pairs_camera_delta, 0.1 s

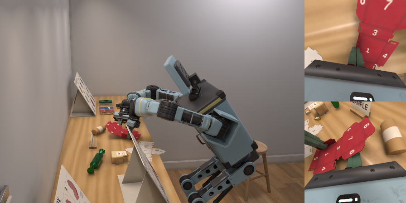R -230 183 2068, -30 78 -54, -93 -13 34, 0. L -145 218 1977, -25 91 33, 26 -26 93, 0. Base. Camera 789, 3 -96 -28

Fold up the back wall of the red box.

R: position x=+9 y=+1 z=-2 | L: position x=-4 y=+6 z=+4 rotation rx=-2.8 ry=+2.7 rz=-9.6 | base forward=+0 left=+0 turn_left=+0.0
